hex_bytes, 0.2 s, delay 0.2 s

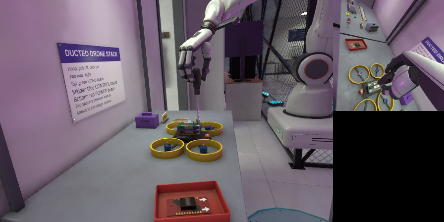R 121 71 816, -2 100 1, -86 -1 -51, 47, tips 21 32 177, 34 100 178, 9 100 178, -14 57 94, -30 55 84. Base. Camera 1215, -2 25 97, 100 8 0

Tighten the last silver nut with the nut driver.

7FD80380A7FD8053D4ABA8008238008007E08008007DB800800800800800800800800800800
